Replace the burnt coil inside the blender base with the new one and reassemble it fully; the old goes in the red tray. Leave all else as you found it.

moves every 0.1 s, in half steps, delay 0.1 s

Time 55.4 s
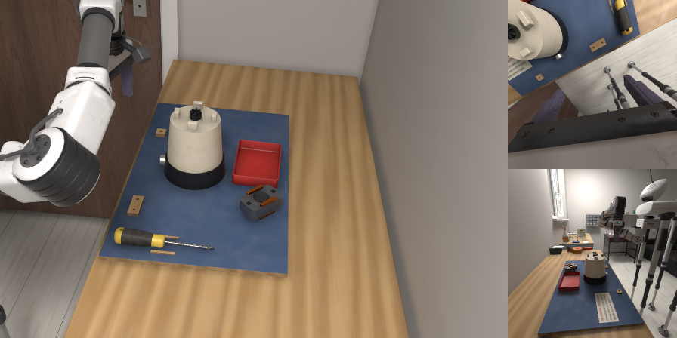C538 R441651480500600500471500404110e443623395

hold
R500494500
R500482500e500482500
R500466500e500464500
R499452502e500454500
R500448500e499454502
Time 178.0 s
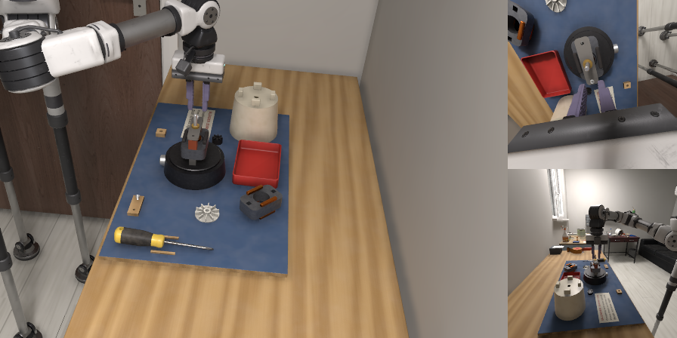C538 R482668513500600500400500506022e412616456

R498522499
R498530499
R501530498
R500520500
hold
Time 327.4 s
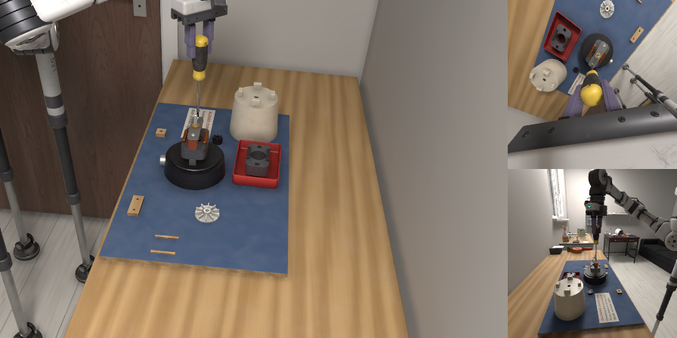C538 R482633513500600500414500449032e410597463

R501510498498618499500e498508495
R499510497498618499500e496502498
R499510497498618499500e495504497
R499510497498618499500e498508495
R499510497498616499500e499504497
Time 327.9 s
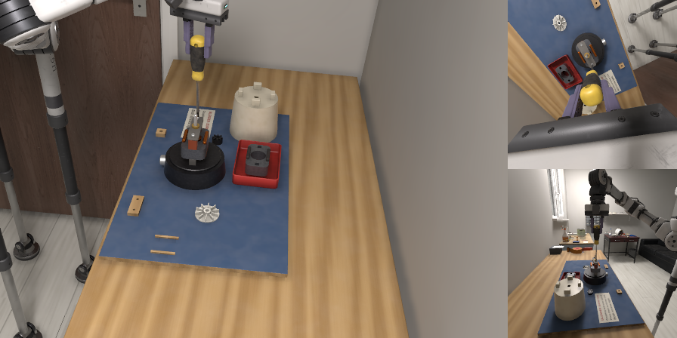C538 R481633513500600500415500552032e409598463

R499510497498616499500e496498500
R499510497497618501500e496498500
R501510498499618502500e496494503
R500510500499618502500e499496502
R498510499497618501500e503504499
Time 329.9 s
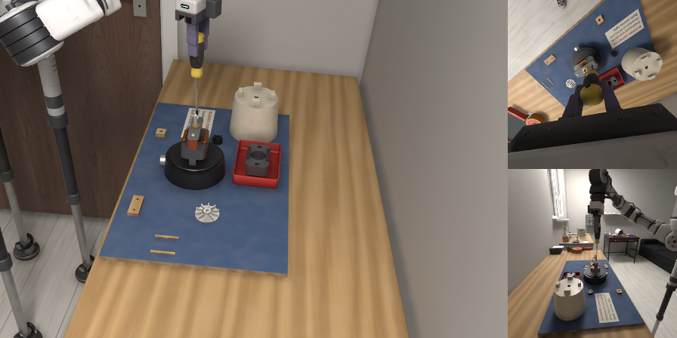C538 R481632513500600500520500598032e414605461

R501500498500386500500e503504499
R503500499502384501500e497498501
R503500499502384501500e496494503
R503498499500386500500e502500501
R502500501500386500500e502498501
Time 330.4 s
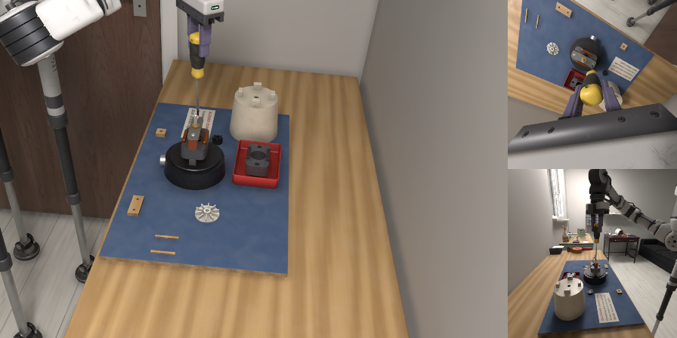C538 R482632513500600500418500557032e414605461

R502500501500384500500e503502499
R500500500500384500500e503504499
R502500501500384500500e502500501
R501500503500386500500e504500502
R501500503499386502500e502498501
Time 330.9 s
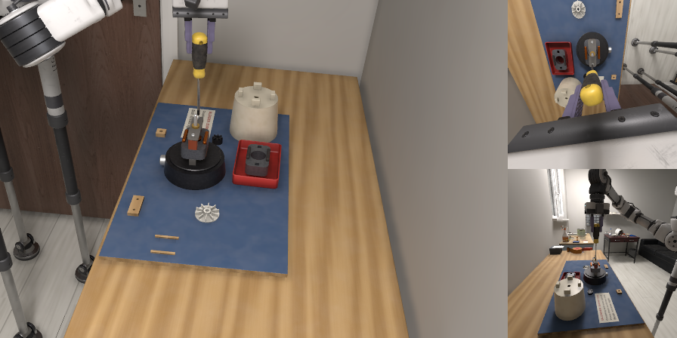C538 R482632513500600500406500465032e415605461

R499500502499384502500e502500501
R499500502502384501500e503504499
R499500502502386501500e500500500
R501498503500386500500e507508499
R499498502500384500500e504504500
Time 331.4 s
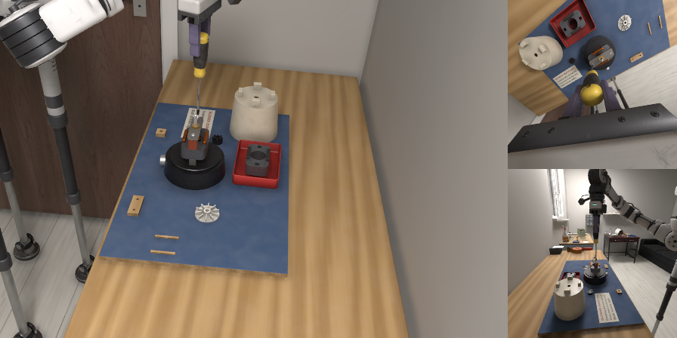C538 R482632513500600500484500401032e416606461

R499502502500392500500e508512498
R499510502500432500500
R500516500500482500500
R501512498500544500500
R502512496500592500500e474462506
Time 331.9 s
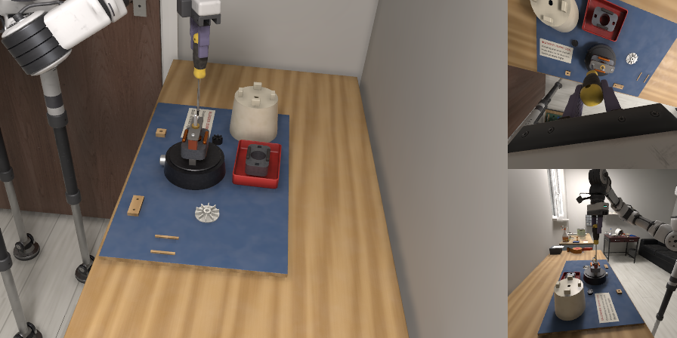C538 R482633514500600500540500408032e416607461

R502512496499616502500e473460508
R502512496497620501500e476464510
R502512496497620501500e475464512
R503512495498622499500e484480505
R501512494498622499500e494498499
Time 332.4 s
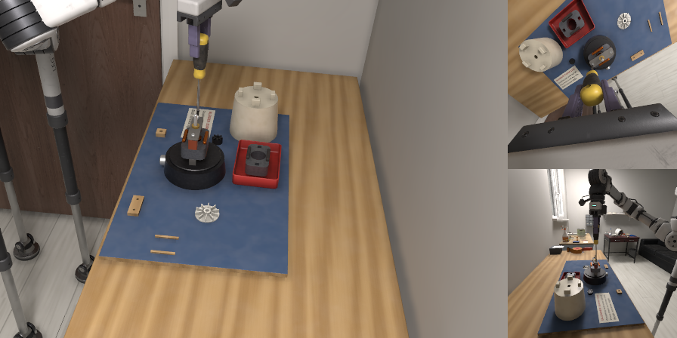C538 R482633514500600501442500419032e410598463

R501512494498620499500e493494501
R501512494497620501500e493496501
R500512496497622501500e496500498
R500512496496622500500e496498500
R500512496496620500500e496498500
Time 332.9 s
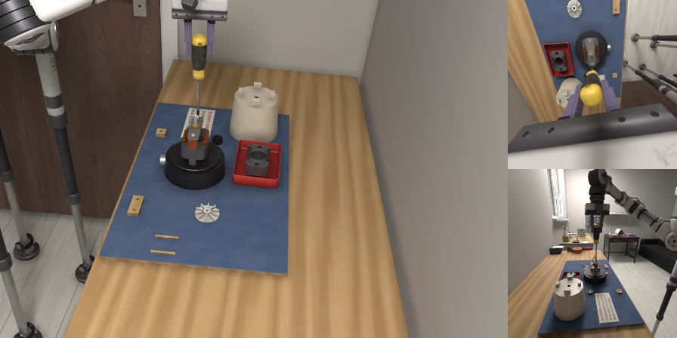C538 R481633513500600501401500514032e409597463

R500512496496620500500e497504496
R500512496497622501500e500508496
R497512496497622501500e498502499
R497512496496620503500e498500499
R499512497496620503500e503502499
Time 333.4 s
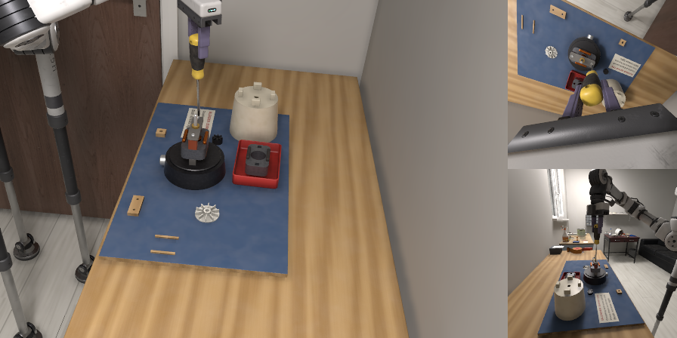C538 R481633513501600502467499594032e409598463

R498512499496620503500e502498501
R498512499498622504500e499496502
R498512499498622504500e503502499
R498512499498620504500e501496503
R497512501500612504500e501496503
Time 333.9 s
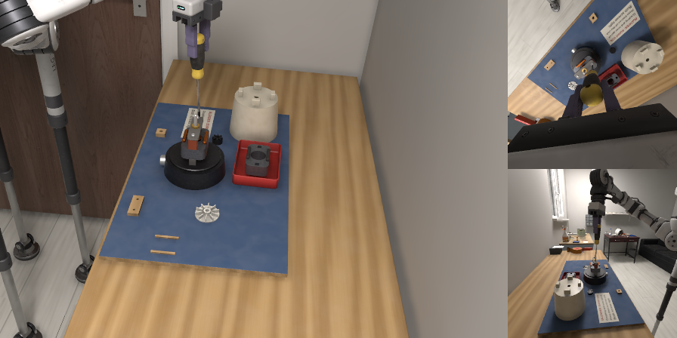C538 R481633513502600500568499573032e409597463

R498512499500572504500e502500501
R498512499500528504500
hold
hold
R498502499500498504500
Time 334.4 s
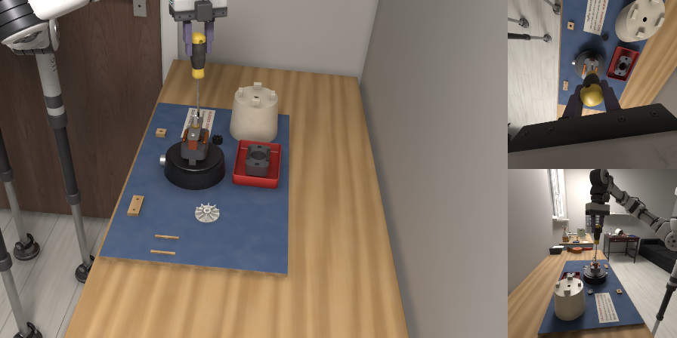C538 R481633514502600500592498539032e408596463

R498494499500488504500
R500492500501450503500
R498494499500408500500
R499498497500388500500
R501500498500386500500e518532492
